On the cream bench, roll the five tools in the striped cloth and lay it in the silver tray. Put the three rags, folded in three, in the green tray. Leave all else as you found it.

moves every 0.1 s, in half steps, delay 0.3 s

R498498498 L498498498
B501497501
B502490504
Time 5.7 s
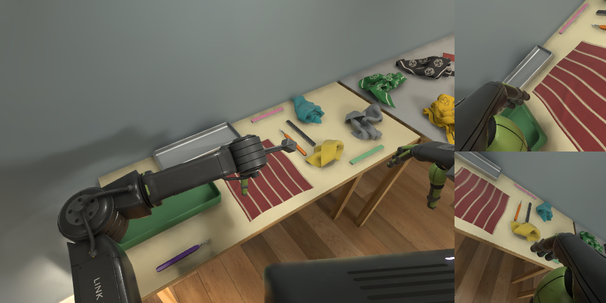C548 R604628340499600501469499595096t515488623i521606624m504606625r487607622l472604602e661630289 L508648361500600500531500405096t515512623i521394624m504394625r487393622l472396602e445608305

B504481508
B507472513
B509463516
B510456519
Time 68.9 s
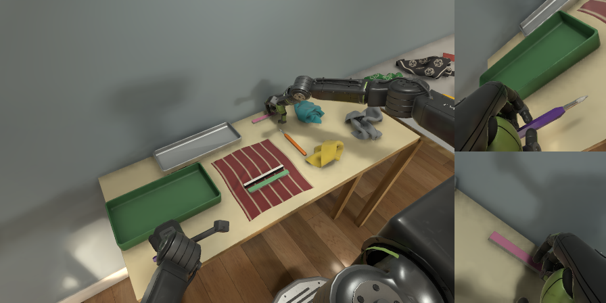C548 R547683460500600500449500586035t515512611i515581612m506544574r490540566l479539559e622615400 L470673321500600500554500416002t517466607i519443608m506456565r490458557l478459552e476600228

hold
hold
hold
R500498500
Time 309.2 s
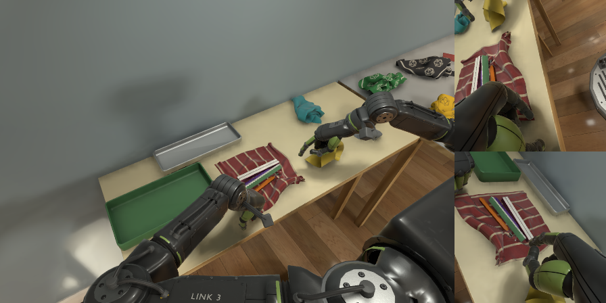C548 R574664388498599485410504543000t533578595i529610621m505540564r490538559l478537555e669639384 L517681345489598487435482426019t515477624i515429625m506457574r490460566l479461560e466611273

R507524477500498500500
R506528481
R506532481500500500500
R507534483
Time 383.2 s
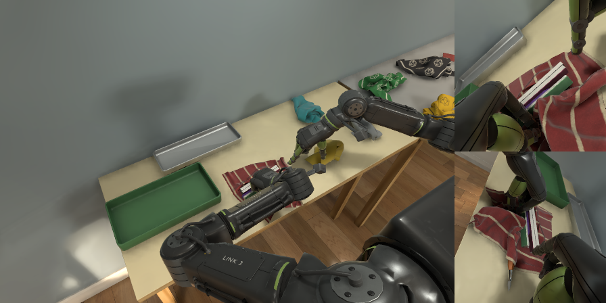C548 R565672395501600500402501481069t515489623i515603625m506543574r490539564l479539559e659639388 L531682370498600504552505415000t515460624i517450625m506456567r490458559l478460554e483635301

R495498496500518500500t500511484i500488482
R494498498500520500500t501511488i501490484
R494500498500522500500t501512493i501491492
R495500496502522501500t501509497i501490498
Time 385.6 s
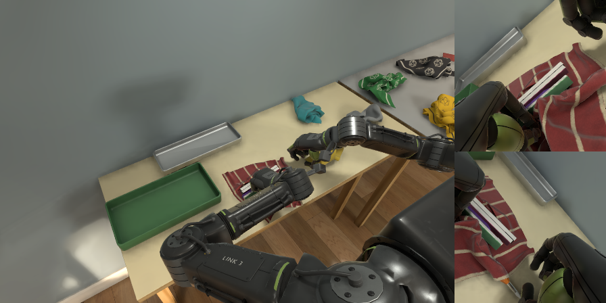C548 R561676394500600500423500564009t517530606i518565607m506543575r490540567l479539560e653651380 L531682370498600504552505415000t515460624i517450625m506456567r490458559l478460554e483635301

R501500498500504500500
hold
hold
hold
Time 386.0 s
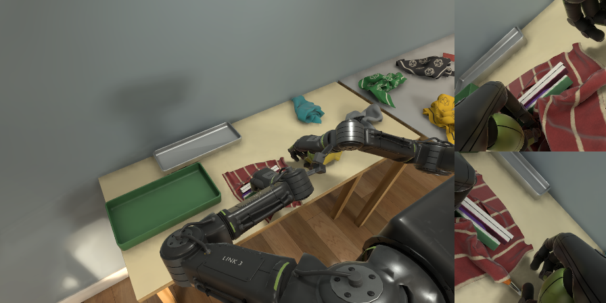C548 R561678394500600501431500573009t517530606i518565607m506543575r490540567l479539560e651653379 L531682370498600504552505415000t515460624i517450625m506456567r490458559l478460554e483635301

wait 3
L499502497500504500500
L499502497500508500500
L499502497500512500500
L499502496498516499500
L499502496498520499500
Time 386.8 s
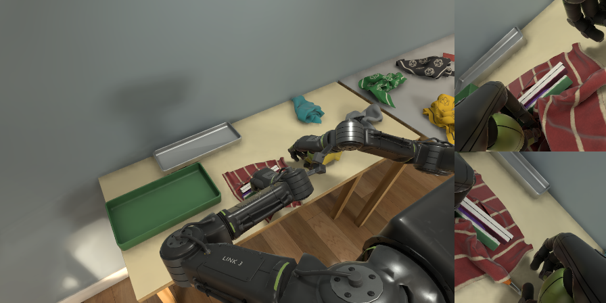C548 R561678394500600500432500573009t517530606i518565607m506543575r490540567l479539560e651653379 L531682370498600504551505414000t515460624i517450625m506456567r490458559l478460554e483635300

L499502496498524499500
L499502496497526501500
L497500495497526501500
L497500495498528499500
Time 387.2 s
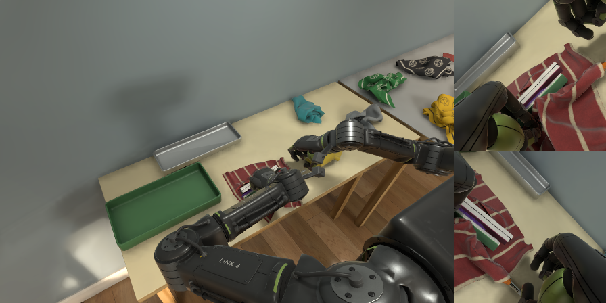C548 R561678394500600500432500573009t517530606i518565607m506543575r490540567l479539560e651653379 L531682370499600504542504410000t515460624i517450625m506456567r490458559l478460554e481634298

L499500496498528499500e484478484
L499500497500526500500
L499500497500526500500
R501500498 L499500497498524499500
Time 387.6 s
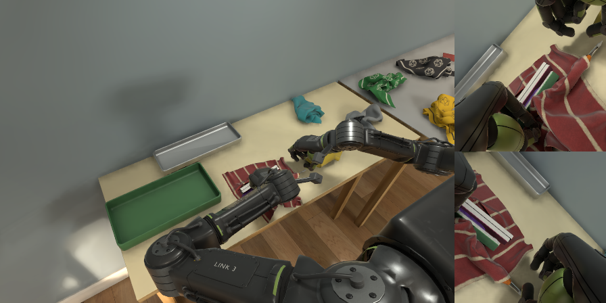C548 R561678394500600500432500573009t517530606i518565607m506543575r490540567l479539560e651653379 L531682370499600503521503402000t515460624i517450625m506456567r490458559l478460554e477630295

L499500497498526499500
L499500497498526499500
L499500497498524499500
L501500498498522499500
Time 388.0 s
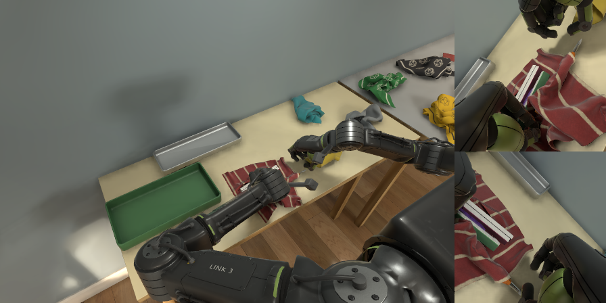C548 R561678394500600500432500573009t517530606i518565607m506543575r490540567l479539560e651653378 L531682369499600502502502400000t515460624i517450625m506456567r490458559l478460554e475626292

L501500498500518500500
L499498497500514500500
L499498497500510500500
hold
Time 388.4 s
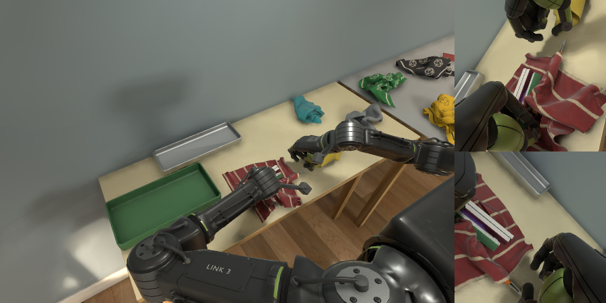C548 R561678394500600500432500573009t517530606i518565607m506543575r490540567l479539560e651653378 L531682369500600500483500401000t515460624i517450625m506456567r490458559l478460554e473623291

hold
hold
hold
hold
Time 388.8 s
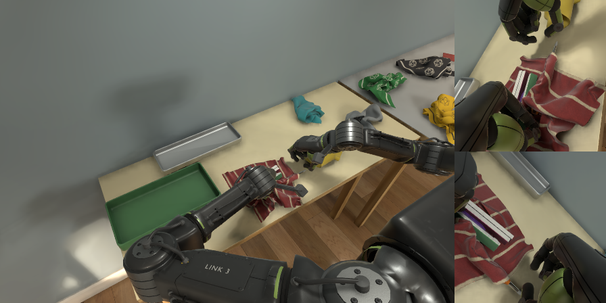C548 R561678394500600500432500573009t517530606i518565607m506543575r490540567l479539560e651653378 L530682369500600500476500403000t515460624i517450625m506456567r490458559l478460554e472621291

L503498497
Le499494504
hold
hold
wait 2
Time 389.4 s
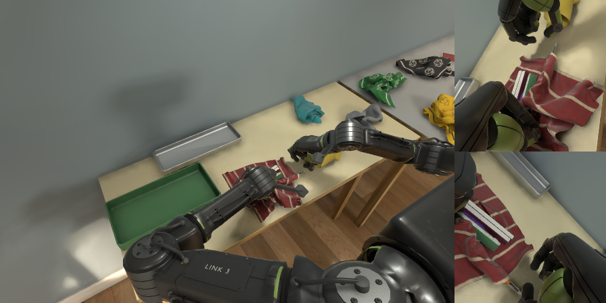C548 R561678394500600500432500573009t517530606i518565607m506543575r490540567l479539560e651653378 L531682369500600500476500403000t514460624i517450625m506456567r490458559l478460554e472621291

L500500500
L500502500
L501504498
hold
hold
L501502498
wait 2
R501498498500502500500
R501498496500506500500
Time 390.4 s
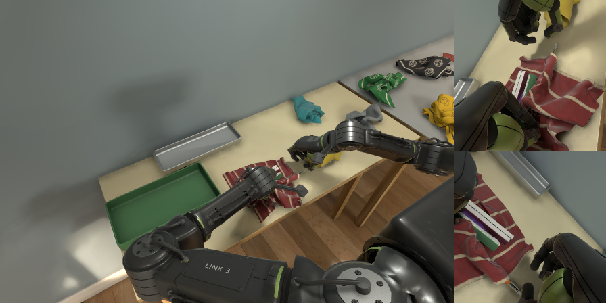C548 R561678394500600500432500573009t517530606i518565607m506543575r490540567l479539560e651653378 L531682369500600500476500403000t514460624i517450625m506456567r490458559l478460554e472621291

R504500495500508500500
R504500495500510500500
R504504495500510500500
R504506495500510500500
R504508493500512500500
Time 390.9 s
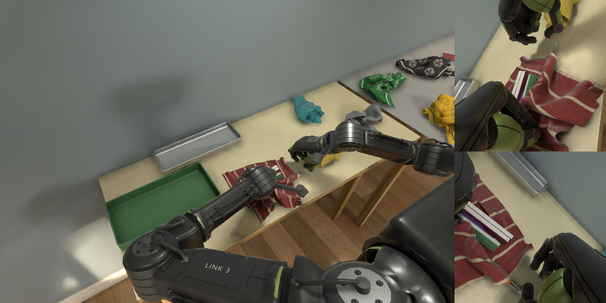C548 R561678393500600500435500576009t517530606i518565607m506543575r490540567l479539560e650654378 L531682369500600500476500403000t514460624i517450625m506456567r490458559l478460554e472621291

R504510495500510500500
R501512496500506500500
R503514497500506500500
R503514497
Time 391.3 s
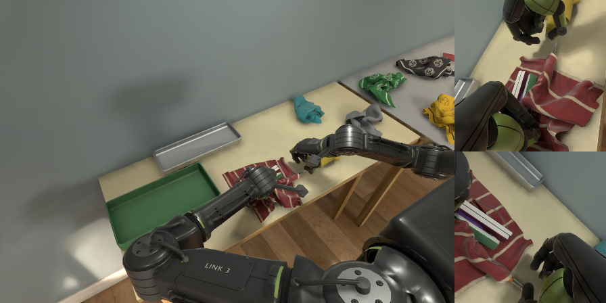C548 R562680392500600500441500581009t517530606i518565607m506543575r490540567l479539560e649656376 L531682369500600500476500403000t514460624i517450625m506456567r490458559l478460554e472621291

R501516498
R500516500
R501516498
R503514499
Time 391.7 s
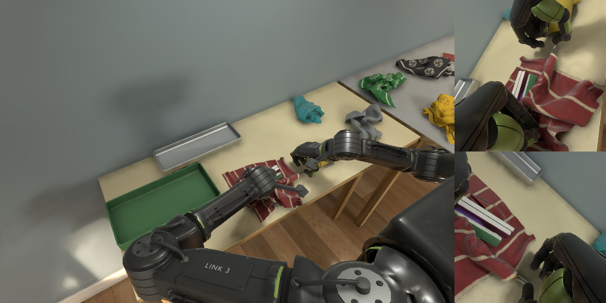C548 R562683392500600500445500583009t517530606i518565607m506543575r490540567l479539560e649657375 L531682369500600500476500403000t514460624i517450625m506456567r490458559l478460554e472621291

R502510501
R500504500
hold
hold
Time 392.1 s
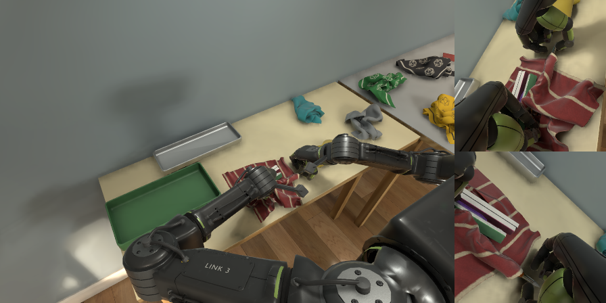C548 R562687392500600500444500583009t517530606i518565607m506543575r490540567l479539560e650658373 L531682369500600500476500403000t514460624i517450625m506456567r490458559l478460554e472621291

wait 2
R503500499
hold
R500502500
R500502500
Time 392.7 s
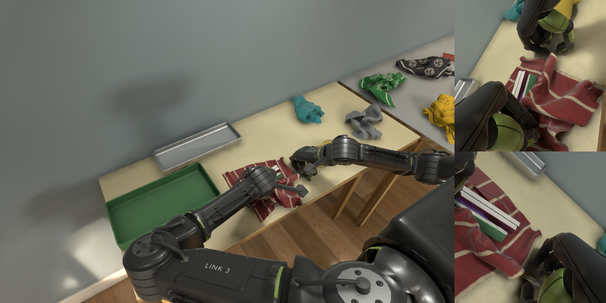C548 R562687392500600500444500583009t517530606i518565607m506543575r490540567l479539560e650658373 L531682369500600500476500403000t514460624i517450625m506456567r490458559l478460554e472621291

hold
R503502499i500500501
hold
hold
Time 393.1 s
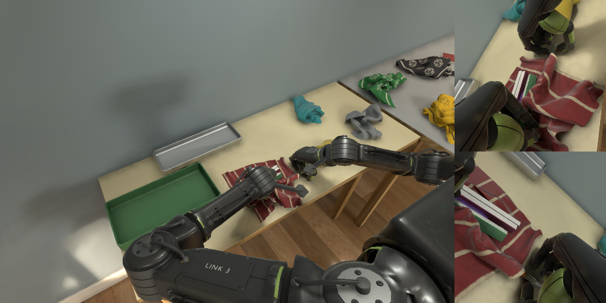C548 R562688392500600500444500583009t517530606i518564607m506543575r490540567l479539560e651658373 L531682369500600500476500403000t514460624i517450625m506456567r490458559l478460554e472621291

hold
hold
Ri499501501
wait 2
Rt500503500i500497501
Rt500505500i500496501
Ri500496500
Ri500495500
Ri500495500
R503500497t500501500
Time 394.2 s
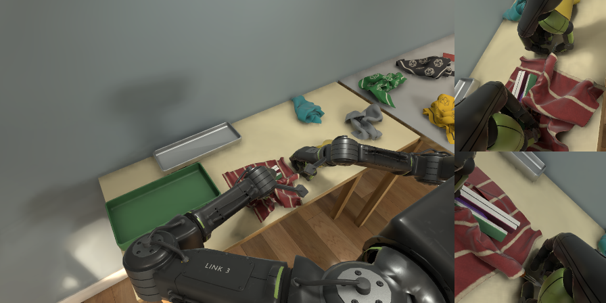C548 R562688392500600500444500583006t517532606i518562608m506543574r490540567l479539560e651658373 L531682369500600500476500403000t514460624i517450625m506456567r490458559l478460554e472621291

Rt500497500i500496500
Ri500496500
Ri500496500
R501500498i500496500
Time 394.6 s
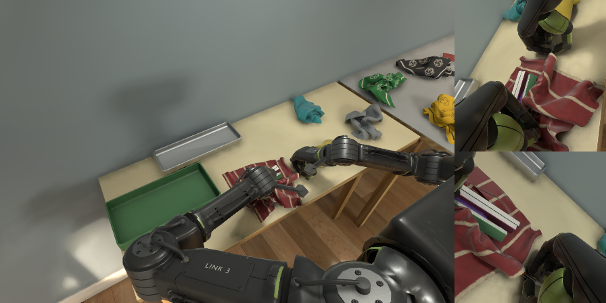C548 R562688392500600500444500583000t517535606i518557607m506543574r490540567l479539560e651658373 L531682369500600500476500403000t514460624i517450625m506456567r490458559l478460554e472621291

Rt500502500i500499500r500500499l500500499
Rt501505499i501498499m500500497r500500497l500500498
Rt501506498i501497498l501500497
Rm500500497r500500497
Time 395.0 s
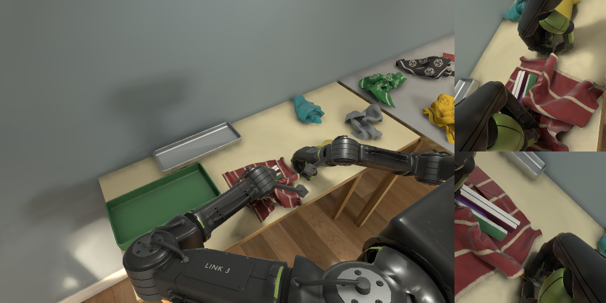C548 R562688392500600500444500583001t517532606i519554607m506543574r490540567l479539560e651658373 L531682369500600500476500403000t514460624i517450625m506456567r490458559l478460554e472621291

Ri500496499m500500497r500500497l501501497
Rt500504499m500500497r500500497
Rm500500497r500500497l500500498
Rm500500497r500500497l500500498
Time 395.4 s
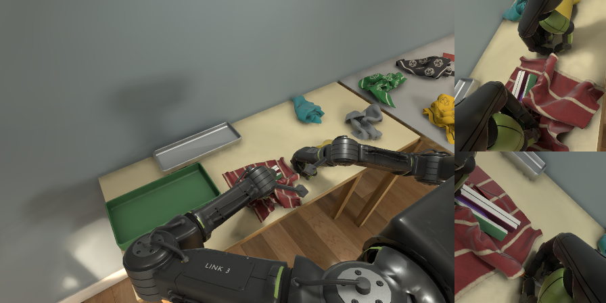C548 R562688392500600500444500583000t518535606i520553607m506543571r490540564l479539557e651658373 L531682369500600500476500403000t514460624i517450625m506456567r490458559l478460554e472621291

hold
R502498501t501505498i501496498m500500497r500501497l500501498 L501504498
R504498501
R505494504m500500497l500501498 L501502498
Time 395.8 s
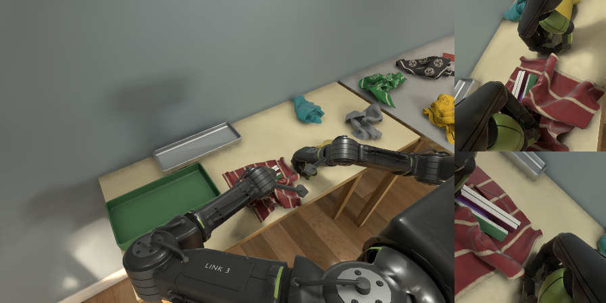C548 R562688392500600500444500583000t517535606i519552607m507543568r490540560l479540554e651658373 L531682369500600500476500403000t514460624i517450625m506456567r490458559l478460554e472621291

R507492504
R507492504502500501500t500505498m500501498r499501499
R507492504
R507494504
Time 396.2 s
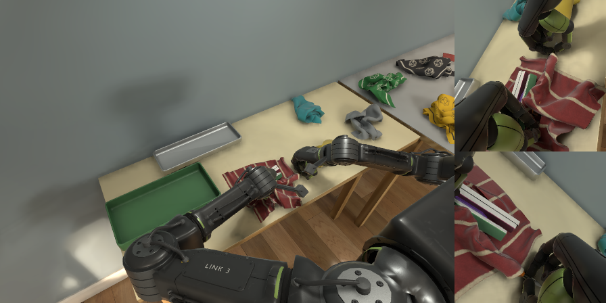C548 R562688392500600500444500583000t518536606i520552607m507543565r490541557l478541552e651658373 L531682369500600500476500403000t514460624i517450625m506456567r490458559l478460554e472621291

R505494504500498500500m500501500r500502499
R505496504
R507496504500496500500
R507496504
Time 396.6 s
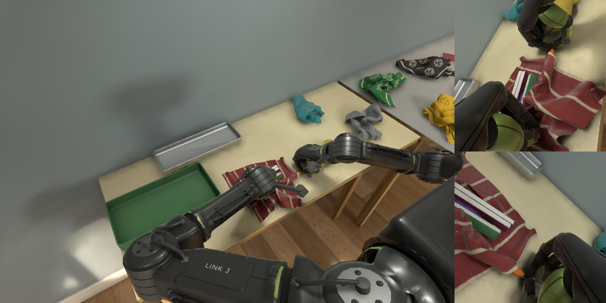C548 R564687394500600501444500583000t517536606i520552607m507544563r490542556l478541551e652657373 L531682369500600500476500403000t514460624i517450625m506456567r490458559l478460554e472621291

R507496504500496500500
R507496504500496500500
R507496504500496500500
R505496504500496500500
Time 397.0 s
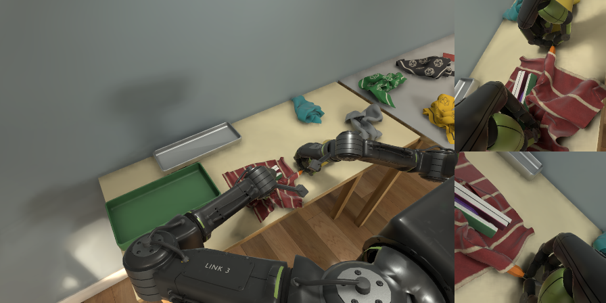C548 R565686394500600500443500582000t517536606i520552607m507545563r490543556l478541551e654657374 L531682369500600500476500403000t514460624i517450625m506456567r490458559l478460554e472621291

R505496504500494500500
R505496504500494500500
R505498504499494502500
R505498504499494502500
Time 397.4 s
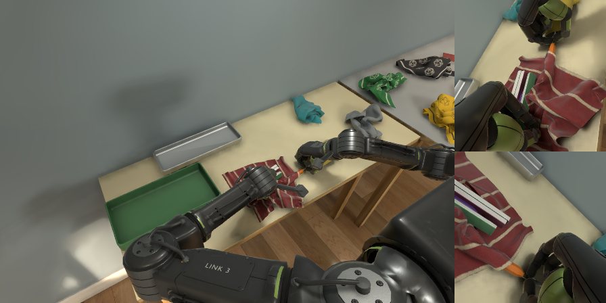C548 R566686396500600500440500580000t517536606i520552607m507545563r490543556l478541551e656655375 L531682369500600500476500403000t514460624i517450625m506456567r490458559l478460554e472621291

R506498502500494500500
R502498501
R500498500500498500500
hold
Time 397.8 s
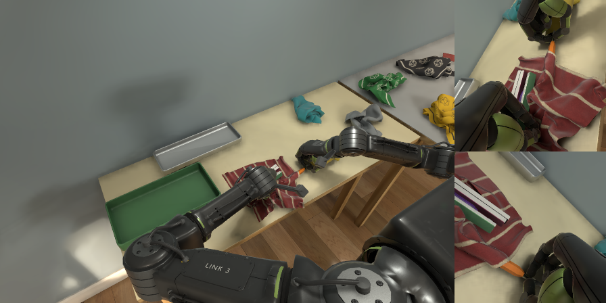C548 R567685397500600500436500577000t517536606i520552607m507545563r490543556l478541551e658654375 L531682369500600500476500403000t514460624i517450625m506456567r490458559l478460554e472621291

hold
R502496501500498500500
R503494503
R504492508500496500500
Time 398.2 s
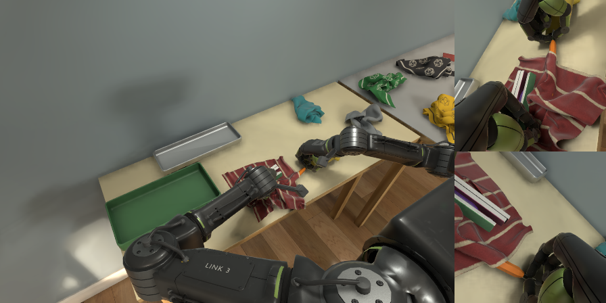C548 R567685397500600500435500576000t517536606i520552607m507545563r490543556l478541551e659654376 L531682369500600500476500403000t514460624i517450625m506456567r490458559l478460554e472621291

R505490510500494500500
R505488512500492500500
R504486514502490501500
R506486514500490500500
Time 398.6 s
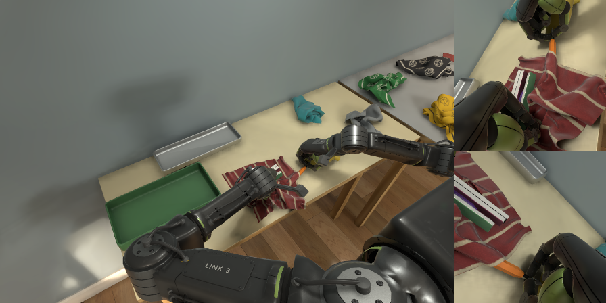C548 R568685398500600500433500574000t517536606i520552607m507545563r490543556l478541551e659653376 L531682369500600500476500403000t514460624i517450625m506456567r490458559l478460554e472621291

R505488516500492500500
R505488516499492502500
R505490516499490502500
R505492518500490500500
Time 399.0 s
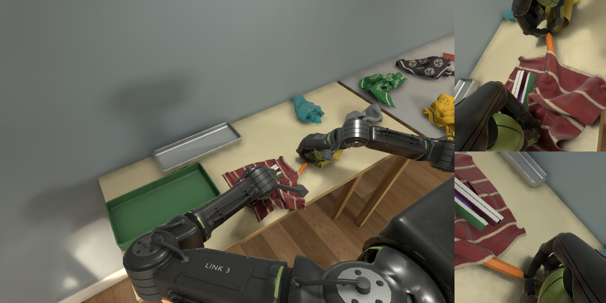C548 R569682401500600500428500570000t517536606i520552607m507545563r490543556l478541551e661650378 L531682369500600500476500403000t514460624i517450625m506456567r490458559l478460554e472621291

R503492518500492500500
R503492516500492500500
R503494518500490500500
R502496520500490500500
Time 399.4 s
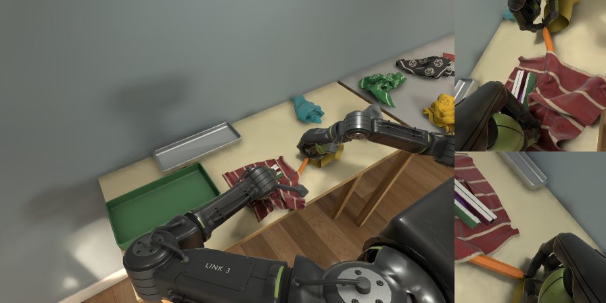C548 R570681405500600500424500565000t517536606i520552607m507545563r490543556l478541551e663647380 L531682369500600500476500403000t514460624i517450625m506456567r490458559l478460554e472621291

R502496520500490500500
R503494518499490502500
R502494520501492503500t502504498i501495497
R502496520502492501500
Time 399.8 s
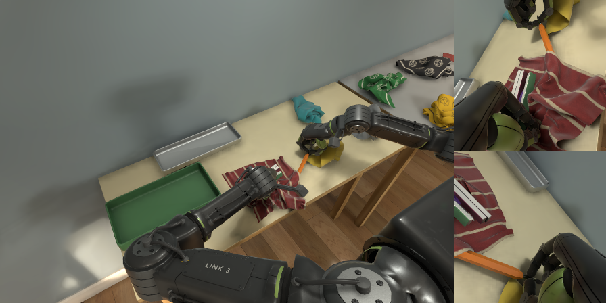C548 R570680410500600500419500559000t517536606i520552607m507545563r490543556l478541551e664645382 L531682369500600500476500403000t514460624i517450625m506456567r490458559l478460554e472621291

R502496521500490500500
R502496520500490500500e501484511
R502496520500492500500
R500496519500492500500
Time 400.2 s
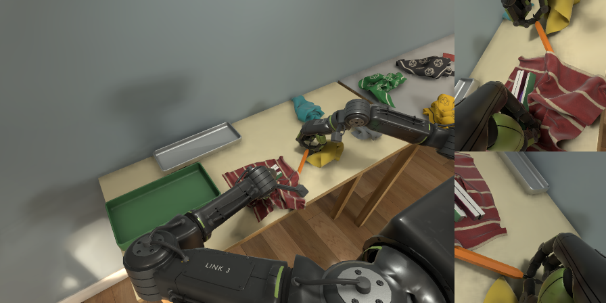C548 R570679414500600501416499554000t518536606i520552607m507545563r490543556l478541551e664643383 L531682369500600500476500403000t514460624i517450625m506456567r490458559l478460554e472621291

R498498520499490502500
R499498523499490502500
R500498521500490500500
R497500522500490500500
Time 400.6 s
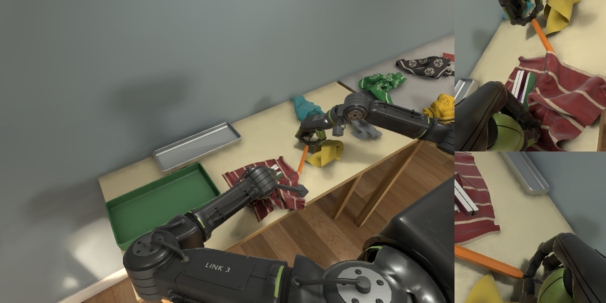C548 R571679419500600500412500548000t518536606i520552607m507545563r490543556l478541551e664640385 L531682369500600500476500403000t514460624i517450625m506456567r490458559l478460554e472621291

R497504524500488500500
R496506526500488500500
R496508526502488501500
R497508524502490501500
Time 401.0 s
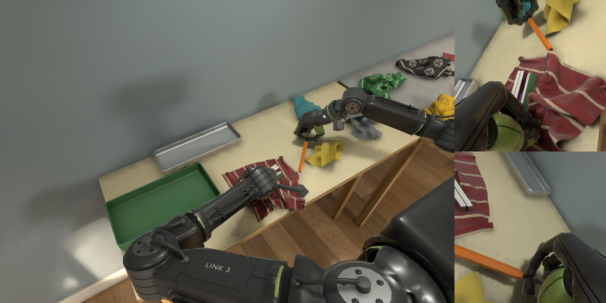C548 R570679425500600500409500541000t518536606i520552607m507545563r490543556l478541551e662639387 L531682369500600500476500403000t514460624i517450625m506456567r490458559l478460554e472621291

R498510520500492500500
R497512516500494500500
R499514510
R498514506
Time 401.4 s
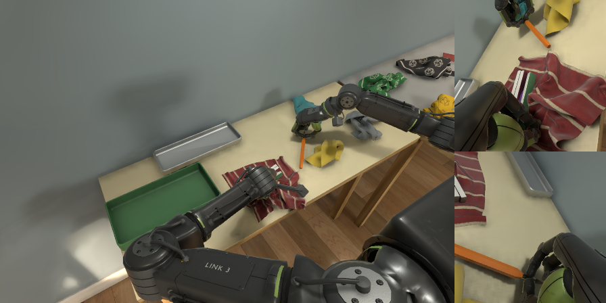C548 R569681430500600501405500532000t518536606i520552607m507545563r490543556l478541551e659638388 L531682369500600500476500403000t514460624i517450625m506456567r490458559l478460554e472621291

R501516503
R500512500
R500508500
R500504500
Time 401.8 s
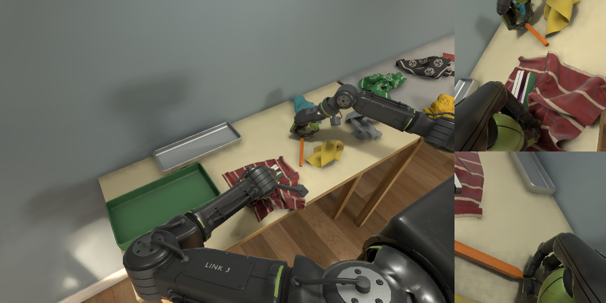C548 R569684433500600500405500530000t518536606i520552607m507545563r490543556l478541551e657639389 L531682369500600500476500403000t514460624i517450625m506456567r490458559l478460554e472621291

hold
hold
hold
R497496501500498500500
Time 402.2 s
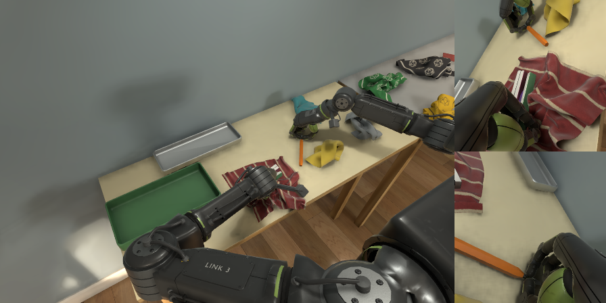C548 R569687434500600500405500530000t518536606i520552607m507545563r490543556l478541551e656640388 L531682369500600500476500403000t514460624i517450625m506456567r490458559l478460554e472621291

R493494508
R489494515
R486494519
R486498519
R484500518499500502500
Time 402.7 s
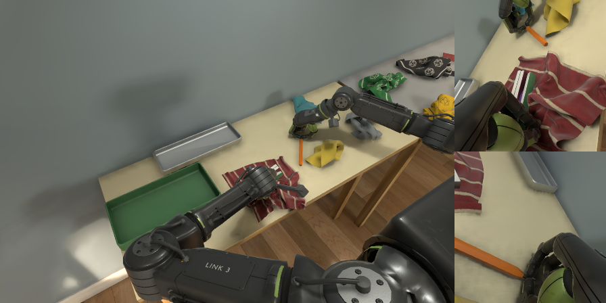C548 R569687434500600500404500529000t518536606i520552607m507545563r490543556l478541551e655640389 L531682369500600500476500403000t514460624i517450625m506456567r490458559l478460554e472621291

R487502515
R491500510
R496498505
hold
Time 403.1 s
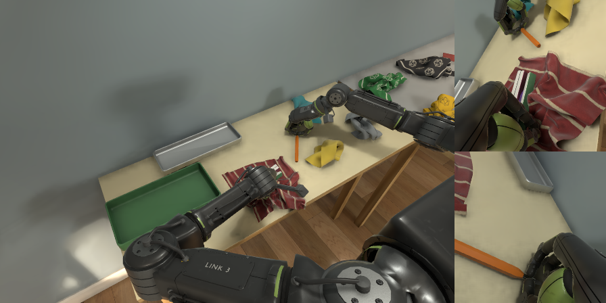C548 R565687439500600500404500529000t518536606i520552607m507545563r490543556l478541551e650639390 L531682369500600500476500403000t514460624i517450625m506456567r490458559l478460554e472621291

hold
Rt501503499i500496498
Rt501501499i500499499
Rt500499500i500501500
Rt500497500i500503500
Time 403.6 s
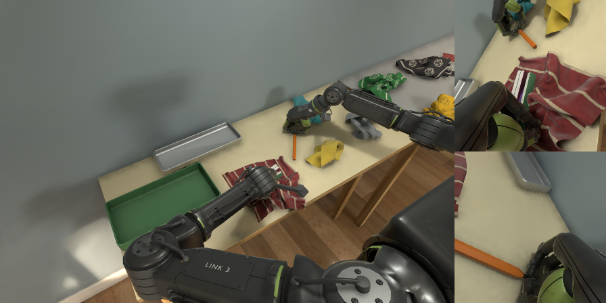C548 R564687441500600500404500529000t518536606i520552607m507545563r490543556l478541551e647639391 L531682369500600500476500403000t514460624i517450625m506456567r490458559l478460554e472621291

Rt500495501i500505500
Rt499488499i498518500m500499505r500498504l500499502
Rt499491500i498515500m500498507r500499503l500498505
Rt499495499m500498507r500498507l500499504
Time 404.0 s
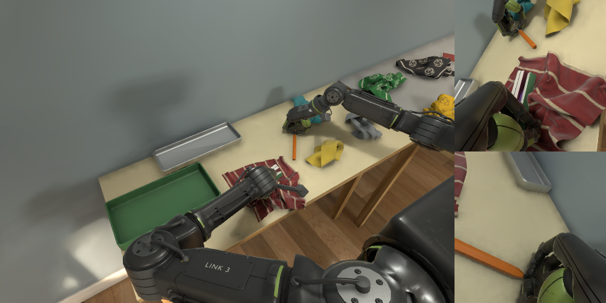C548 R564687441500600500404500529000t518534606i520553608m507545563r490543556l478541551e648639391 L531682369500600500476500403000t514460624i517450625m506456567r490458559l478460554e472621291

Ri499502500m500500506r500500504
Ri499500500m500500504r500500504l501500502
Rm500500503r500500502
Rr500500502l500500502
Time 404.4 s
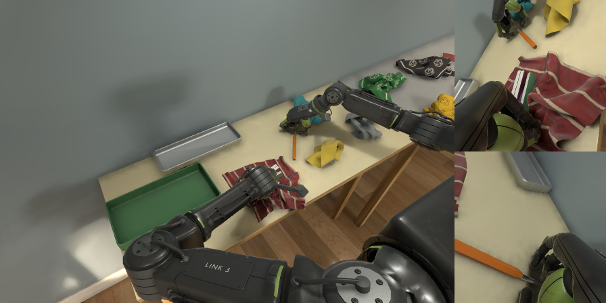C548 R564687441500600500404500529017t517524606i518569607m507543569r490541560l478540555e648639391 L531682369500600500476500403000t514460624i517450625m506456567r490458559l478460554e472621291

Rr500500502l500500502
hold
Rr500499501
Rr500499501
Rl501499501
hold
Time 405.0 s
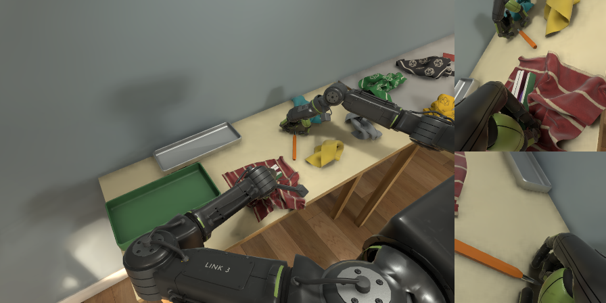C548 R564687441500600500404500529017t517524606i517569607m507543574r490540566l478540559e648639391 L531682369500600500476500403000t514460624i517450625m506456567r490458559l478460554e472621291

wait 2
R501492498 L501494498t502495499i501504499
R501486498 L501484498t501503500i499495501m500501503r500500502l501500502
R500478500 L498470499501500498500t501512500i498483501m500500506l501501504
R501472498 L497462497t501515500i498481501m500500507r501502504
R501468498 L497460497498502499500t500512500i498482500m500500505r500502504l500500503
R501466496 L494462498i500493499m500500502l500500502
